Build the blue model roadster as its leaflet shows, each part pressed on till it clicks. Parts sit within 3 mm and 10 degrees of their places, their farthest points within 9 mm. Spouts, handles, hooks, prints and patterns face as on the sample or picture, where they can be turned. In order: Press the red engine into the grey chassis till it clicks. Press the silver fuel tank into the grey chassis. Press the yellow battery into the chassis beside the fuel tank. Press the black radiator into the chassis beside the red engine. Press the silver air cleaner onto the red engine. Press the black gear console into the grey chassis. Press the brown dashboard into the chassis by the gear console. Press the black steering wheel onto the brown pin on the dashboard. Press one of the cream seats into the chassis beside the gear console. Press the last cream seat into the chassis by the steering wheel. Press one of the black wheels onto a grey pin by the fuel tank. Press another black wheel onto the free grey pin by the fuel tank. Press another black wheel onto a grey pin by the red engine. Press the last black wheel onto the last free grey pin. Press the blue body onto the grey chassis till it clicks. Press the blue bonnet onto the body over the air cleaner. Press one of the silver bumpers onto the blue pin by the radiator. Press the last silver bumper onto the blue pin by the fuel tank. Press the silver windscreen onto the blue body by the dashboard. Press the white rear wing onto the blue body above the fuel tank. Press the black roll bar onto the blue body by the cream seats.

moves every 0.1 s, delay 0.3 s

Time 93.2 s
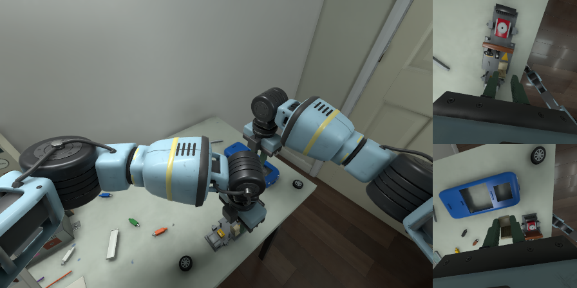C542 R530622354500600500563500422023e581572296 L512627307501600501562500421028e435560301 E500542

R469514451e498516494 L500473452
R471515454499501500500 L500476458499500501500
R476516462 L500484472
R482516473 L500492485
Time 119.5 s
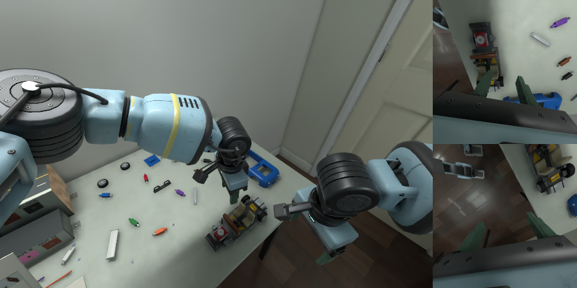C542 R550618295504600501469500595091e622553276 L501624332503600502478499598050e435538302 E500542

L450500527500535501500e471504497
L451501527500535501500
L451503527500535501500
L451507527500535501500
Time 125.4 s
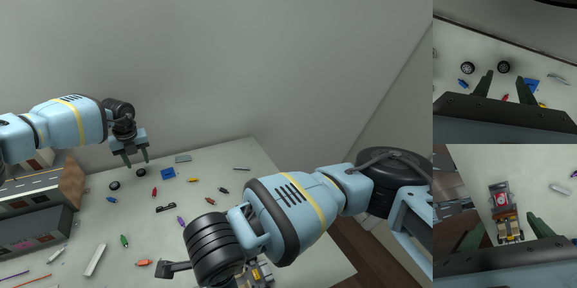C542 R499628275504600501468500595091e570568300 L427632365500600500591500541050e403552296 E500542

R500524500 L498521500
R500524500500500501500 L499518501
R500521499 L500513501
R500517500 L500508500
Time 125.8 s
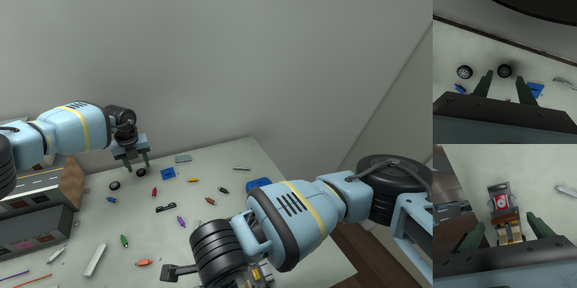C542 R499635275501600500468500595091e572572298 L426639365500600499591500541050e405557296 E500542

R500511500 L500503500
R500507500
hold
hold
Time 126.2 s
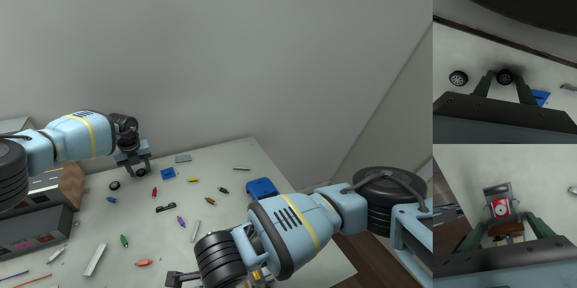C542 R499644275500600500468500595091e573577296 L425645365500600499591500541050e408561297 E500542

R500503500501501500460 L500501500500500500460
R500502500501501500460 L500500500500500500460
R500502501501500500460 L500500500500500500460
R499502503501500500460 L500500501500500500466
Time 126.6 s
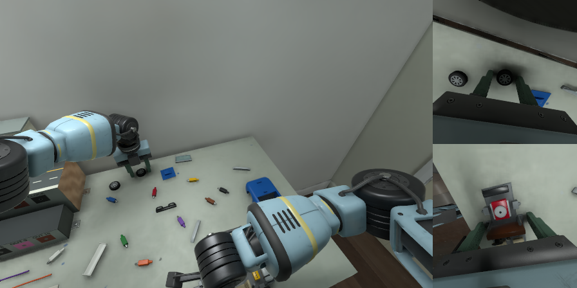C542 R499646275500600500468500595091e573578296 L425645365500600500591500541050e408561297 E500542

R499502503501500500490
R500502502501500501490
R500502502501500501490
hold
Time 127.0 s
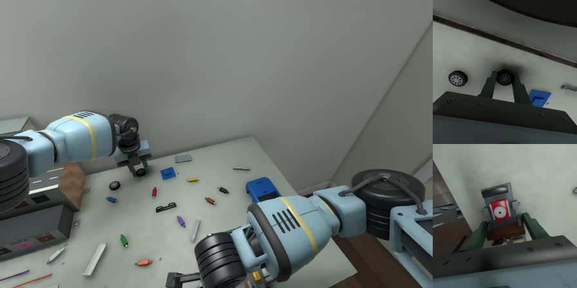C542 R499646275500600499468501595075e573578296 L425645365500600500591500541033e408561297 E500542

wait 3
R500498502 L500495500
R500492503502500501500 L501489499499498500500
R499479506504499502500 L505479495497494499500
R497469512507498503500e502478507 L511470489495489498500
R494465524512497506500e506474507 L517464483492482498500
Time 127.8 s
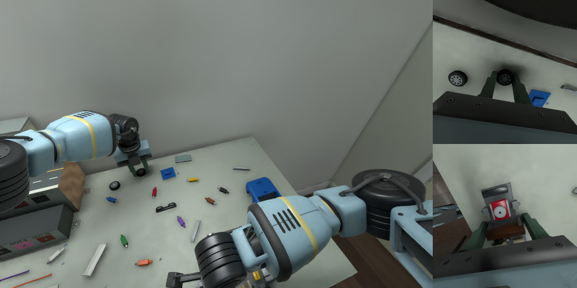C542 R499645275499600500468500595075e573577296 L426644365500600499591500541033e407560297 E500542

R492466535518495510500e511476505 L524464478489476497500
R490472546524493513500e516481502 L529469474486472497500
R488479553528492514500e518489499 L531474472484470498500
R487483555529492514500e518496497 L532478472483470500500e506489502
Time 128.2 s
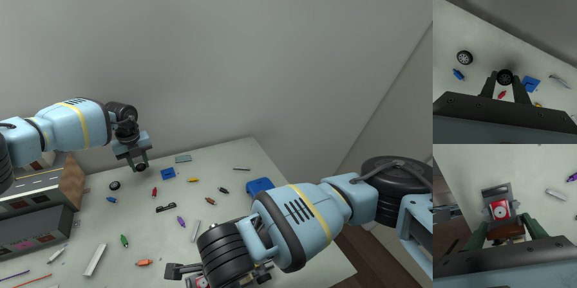C542 R497632283491599514465483592075e577568299 L432631360504599491580502560033e404551296 E500542

R489486551527493512500e516501495 L533480471482469501500e506490502
R493489536520495509500e511503495 L533480471481470503500
R496494520512497505500 L532480471481471504500
R498498508505499502500 L532481471480471505500
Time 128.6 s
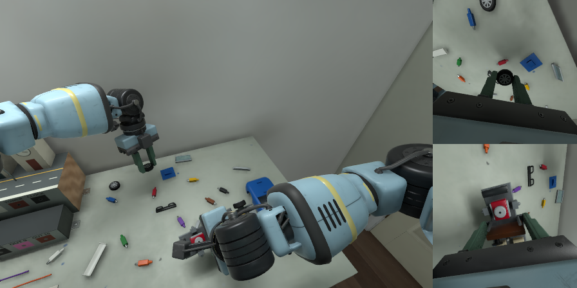C542 R493624303471584546463446575075e582565298 L444620349513596474551516584033e405547297 E500542

R499499503 L531479472479472506500
L531480472479474508500
R500500500501500500500 L531482473480476509500
L528489474483480507500
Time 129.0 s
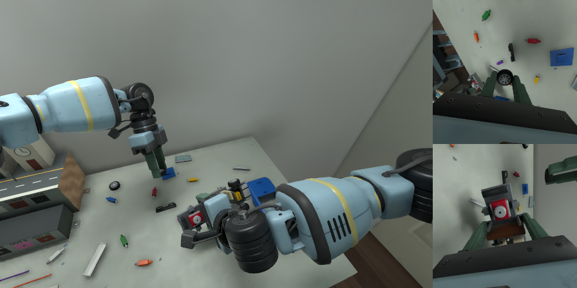C542 R490621314461570559465429561075e586566297 L460610335525585453503547588033e407544298 E500542

R501500499 L523497476487485505500e501498501
L516507479492491503500
L513513482496496502500
L508513488
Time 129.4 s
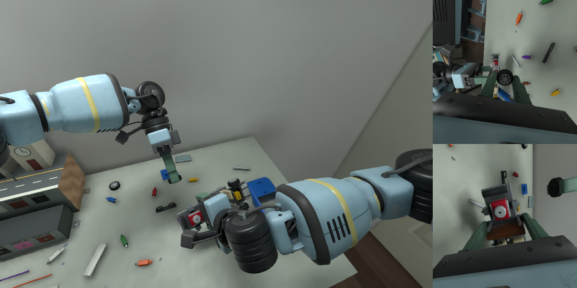C542 R490622314460570560465428560075e586566296 L472604325533575442473566570033e408543298 E500542

L504508493
L501504497
hold
hold
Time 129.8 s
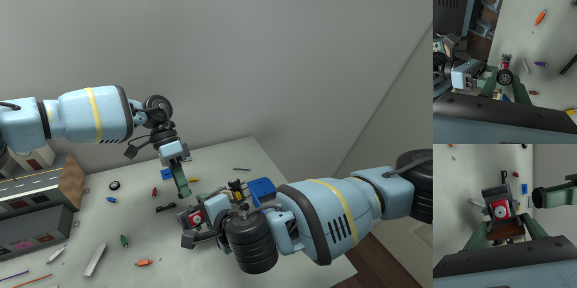C542 R490621314460570560465428560075e586566296 L478608317535571439465571561033e408544298 E500542

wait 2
L502502499501499500500
L504504497
L504506496501500500500
R500499500 L505507495501500500500
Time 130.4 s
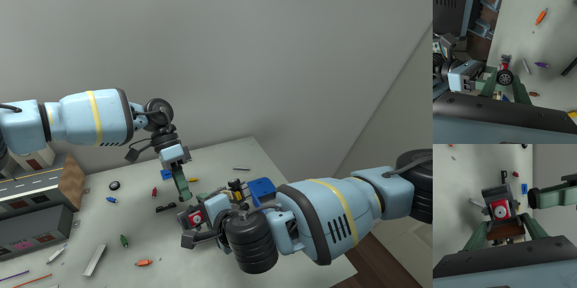C542 R490621314460570560465428560075e586566296 L478609316535571439465570562033e408545298 E500542

R499498501500501500500 L505508493
R498496503500501501500 L504508493
R497494504501501502500 L503507494
R496491506501502503500 L504507494
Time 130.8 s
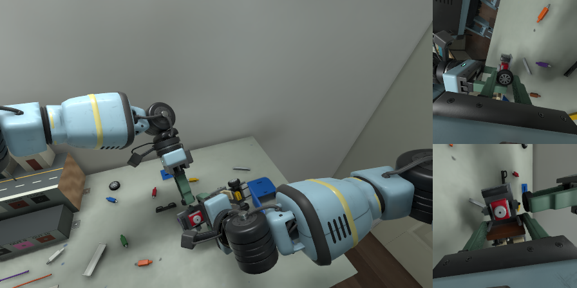C542 R490621314461570560465428560075e586566296 L480612314535572440464569562033e408546298 E500542

R496491506 L504507494
L504507493
hold
hold
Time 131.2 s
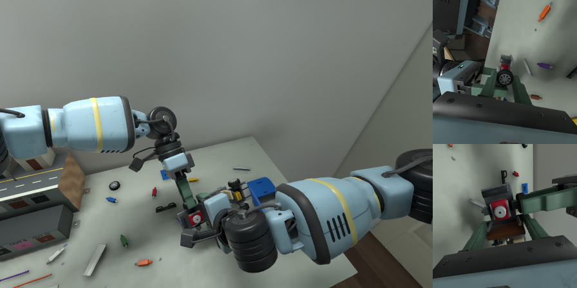C542 R490621314461570559465429561075e586566296 L481613314536572441464569562033e408546298 E500542

R498495503502501501500 L502504496
R500498500502500500500 L501501499500500500510
R500499499501500500500 L501500499500500500509
hold
hold
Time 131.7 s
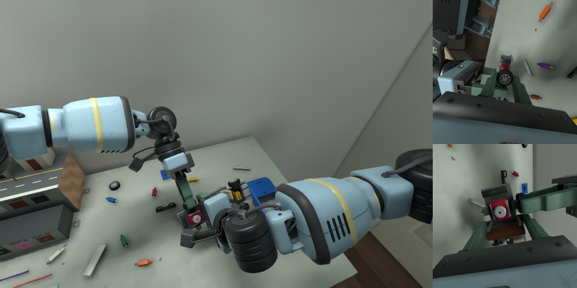C542 R490621314461570560465428561075e586566296 L481613313536572441464569562037e408546298 E500542

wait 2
L499499501
L498497503
L497494505
L493490510501500501500
L487488515502500501507
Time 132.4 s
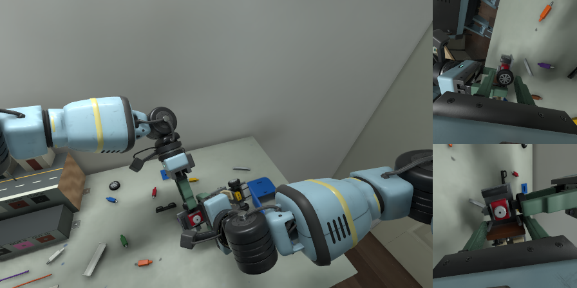C542 R490621314461570560465428560075e586566296 L481613314536572441464569562042e408546298 E500542

R500500501497501501500 L477491519504500502500
R500500502493503503500 L466497522507500504500
R501499503488506506500 L456506523511500507500e484488493
R501499503482509508500 L449513524514500508500e480489491
